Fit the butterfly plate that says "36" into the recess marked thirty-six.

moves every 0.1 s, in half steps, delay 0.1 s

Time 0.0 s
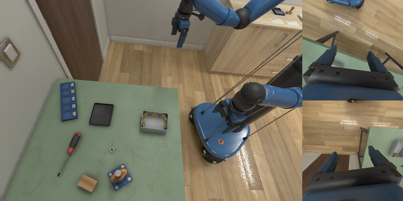C557 R548636437500600500521500402094e623603447 L595658329500600500521500402094e672617343

hold
B502499503
B506497512
B511494523
B516492533
B522490542
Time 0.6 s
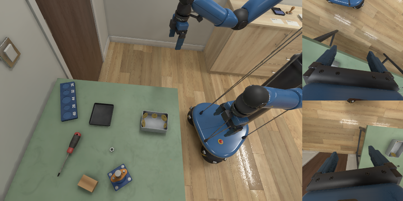C557 R542636428500600500528500404094e615603442 L596658323500600500528500404094e671617342

B526488551
B528486557
B530486561
R502498499 B532485562
B532485562
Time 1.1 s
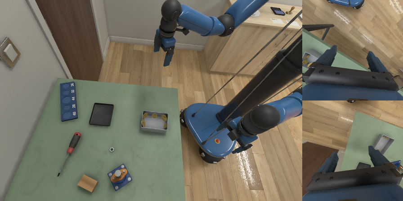C557 R522636393500600500548500412094e592603424 L598658303500600500548500412094e668617338

B530486561
B528488556
B525488550
B521490542
B515492532
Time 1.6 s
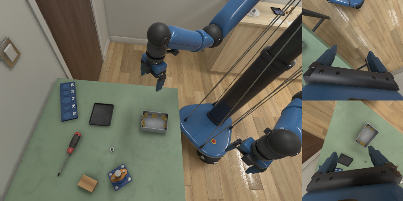C557 R512637358500600500565500424094e574603402 L605659285500600500565500424094e667616334

B510495521
B505497511
hold
hold
hold
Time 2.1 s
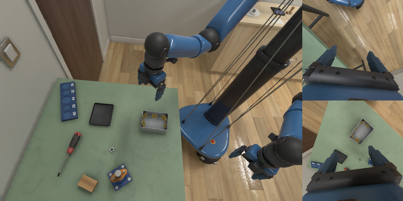C557 R512636351500600500568500427094e571603398 L608658282500600500568500427094e667616334

hold
hold
R500516496506502504460
R503532492513504510460
R506544489517506515460
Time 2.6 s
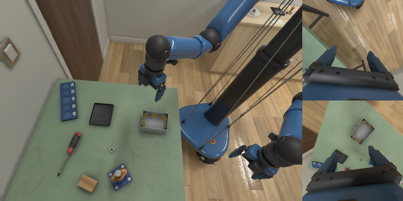C557 R512640350497600505567506426086e573603397 L607659282500600500568500427094e666617334

R506548489518506518460
R505538491515504515460
R504526494511502511460
R501512497505500507466
hold
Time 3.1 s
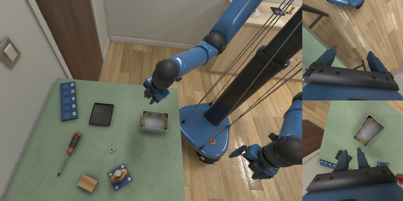C557 R513649348485597518563523426014e577604394 L608659282500600500568500427094e666616334

hold
hold
R501500502
R500508500e500508500 L500508500e500508500
R500522500e500522500 L500522500e500522500
